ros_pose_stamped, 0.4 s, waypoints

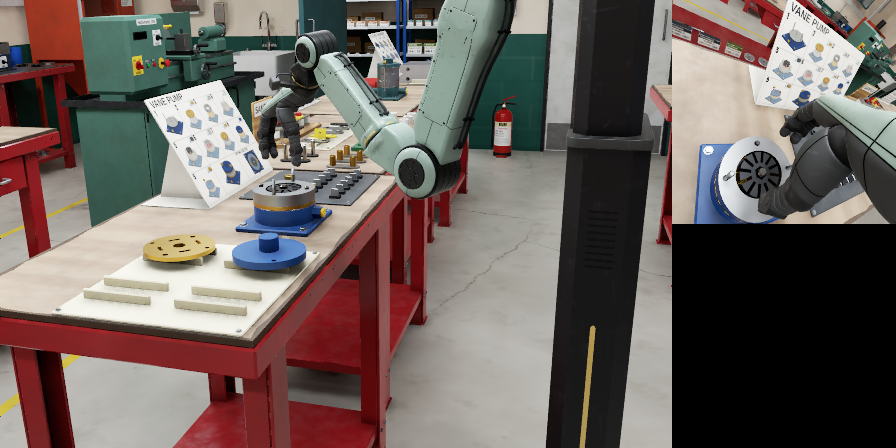R 552 -201 153, -1 0 -100, 83 -56 -1, 88, tips 19 2 149, 31 110 150, 8 110 150, -13 49 79. Base. Camera -105 1245 490, 33 -89 -30, -94 -34 -2
pose: {position: {x: 0.5524, y: -0.2014, z: 0.1529}, orientation: {x: -0.882, y: -0.470, z: 0.004, w: 0.002}}
gripper: {position: 0.0883}
thumb: {thumb_x: 0.0190, thumb_y: 0.0023, thumb_z: 0.1488}
index: {index_x: 0.0308, index_y: 0.1098, index_z: 0.1503}
middle: {middle_x: 0.0077, middle_y: 0.1096, middle_z: 0.1500}
ring: {ring_x: -0.0135, ring_y: 0.0485, ring_z: 0.0795}
base: {forward: 0.0000, left: 0.0000, turn_left: 0.000}

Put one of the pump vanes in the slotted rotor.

pose: {position: {x: 0.5530, y: -0.2019, z: 0.2523}, orientation: {x: -0.882, y: -0.470, z: 0.004, w: 0.002}}
gripper: {position: 0.0881}
thumb: {thumb_x: 0.0191, thumb_y: 0.0029, thumb_z: 0.1488}
index: {index_x: 0.0309, index_y: 0.1093, index_z: 0.1503}
middle: {middle_x: 0.0076, middle_y: 0.1090, middle_z: 0.1500}
ring: {ring_x: -0.0135, ring_y: 0.0485, ring_z: 0.0796}
